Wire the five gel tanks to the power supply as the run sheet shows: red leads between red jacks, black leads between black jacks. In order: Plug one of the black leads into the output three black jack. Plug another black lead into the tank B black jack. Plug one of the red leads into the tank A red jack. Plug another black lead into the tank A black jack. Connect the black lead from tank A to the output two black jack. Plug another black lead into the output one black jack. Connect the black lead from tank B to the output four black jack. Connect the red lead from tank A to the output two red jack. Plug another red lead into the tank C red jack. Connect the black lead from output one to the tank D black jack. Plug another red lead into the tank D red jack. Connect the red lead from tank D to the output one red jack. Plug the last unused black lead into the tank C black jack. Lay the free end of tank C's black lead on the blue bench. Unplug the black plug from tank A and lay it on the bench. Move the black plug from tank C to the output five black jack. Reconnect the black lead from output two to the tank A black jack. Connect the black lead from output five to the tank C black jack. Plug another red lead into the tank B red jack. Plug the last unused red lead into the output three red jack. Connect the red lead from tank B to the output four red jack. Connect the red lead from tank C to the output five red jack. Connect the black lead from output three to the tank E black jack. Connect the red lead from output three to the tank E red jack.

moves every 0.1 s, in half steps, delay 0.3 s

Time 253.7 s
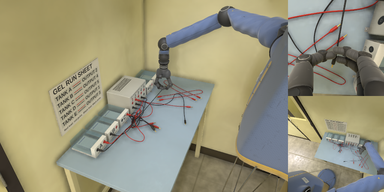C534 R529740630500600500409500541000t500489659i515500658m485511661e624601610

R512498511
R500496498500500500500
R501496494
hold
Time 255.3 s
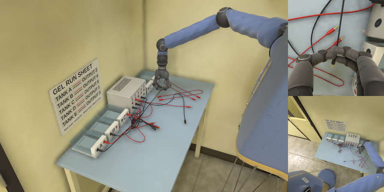C534 R526742629499600500409499541000t500489659i515500658m485511661e621603609

hold
R499496496500478500500
R495498493500454500500
R491498496500438498500e467490493
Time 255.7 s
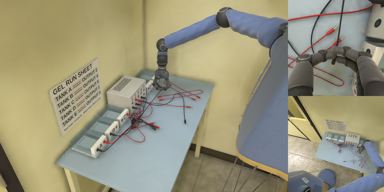C534 R526741629499600500409499541000t500489659i515500658m485511661e621603609

R485496501500428498500e457482491
R483496503500424500500e461486492
R487496502500424500500e467486491
R489496502500426500500
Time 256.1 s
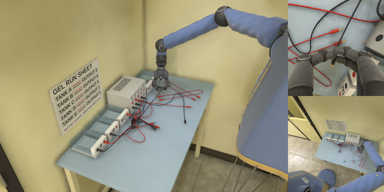C534 R524742629500600500400500505000t500489659i515500658m485510661e618601609

R487494502500426500500
R489498502502424500500e473504494
R487500503502424500500e477512493
R487504503500424500500e475514491
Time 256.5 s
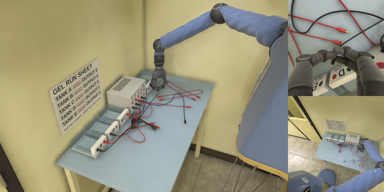C534 R521742630500600499414500449000t500489659i515500658m485511661e611596608

R487508503500428500500e478516489
R489512504502446500500e473520492
R489514504502464500500
R492508500500482500500
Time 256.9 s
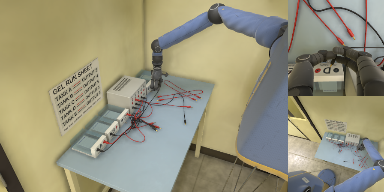C534 R517743631501600500457500410000t500489659i515500658m485510661e607596606

hold
hold
R502496498502500500500
hold
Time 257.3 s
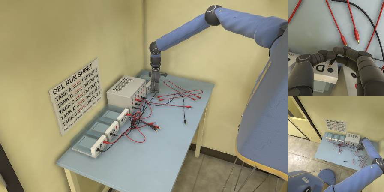C534 R515746632501600500479500402000t500490659i515500658m485510661e603598605

hold
hold
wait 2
R500496500498486500500e489514496
R498494502498470500500e491520496
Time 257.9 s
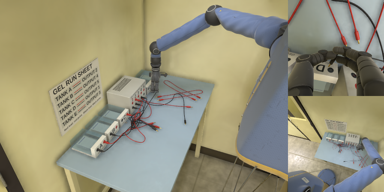C534 R515746632501600501479501402000t500490659i515500658m485510661e603598605

R497496504498464498500
R501498504498468498500
R500496502500482498500
R500496498500494498500
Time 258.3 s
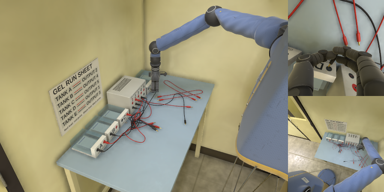C534 R515746633501600500494500400000t500490659i515500658m485510661e603599605

R501496496500498500500t500506496m500493496
Rt500503498i500499500m500495497
Ri500500501m500496498
hold
